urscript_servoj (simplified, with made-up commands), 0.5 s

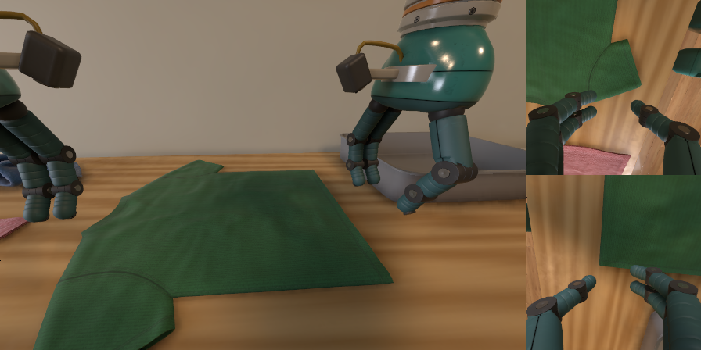R joints 90 66 -74 124 91 -84 69, 381 -163 137, 1 0 -100, 99 16 1, 43, tips 0 -31 145, 12 29 147, -12 29 147. L joints 88 73 -71 136 -88 84 -89, 325 185 143, -1 0 -100, -99 -14 1, 43, tips 0 31 146, 12 -29 146, -12 -29 146. Torso joints 467. Base. Head -3 27. Camera 199 -5 247, 89 -5 -45, -6 -100 0
right: servoj([1.5788, 1.1462, -1.2912, 2.1599, 1.5936, -1.4607, 1.1956])
right: rq_move(167)
right: set_thumb([0.000, -0.031, 0.145])
right: set_index([0.012, 0.029, 0.147])
right: set_middle([-0.012, 0.029, 0.147])
left: servoj([1.5352, 1.2665, -1.2471, 2.3689, -1.5289, 1.4672, -1.5610])
left: rq_move(167)
left: set_thumb([0.000, 0.031, 0.146])
left: set_index([0.012, -0.029, 0.146])
left: set_middle([-0.012, -0.029, 0.146])
set_torso([0.467])
set_base([0.000, 0.000, 0.0000])
set_head([-0.0600, 0.4641])

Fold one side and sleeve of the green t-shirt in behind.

right: servoj([1.4670, 1.0997, -1.3533, 2.1271, 1.4375, -1.3882, 1.3367])
right: rq_move(166)
right: set_thumb([0.000, -0.032, 0.146])
right: set_index([0.012, 0.030, 0.147])
right: set_middle([-0.012, 0.030, 0.147])
left: servoj([1.3762, 1.2242, -1.3421, 2.4574, -1.7795, 1.3968, -1.5705])
left: rq_move(166)
left: set_thumb([0.000, 0.032, 0.145])
left: set_index([0.012, -0.030, 0.146])
left: set_middle([-0.012, -0.030, 0.146])
set_base([0.000, 0.000, 0.0002])
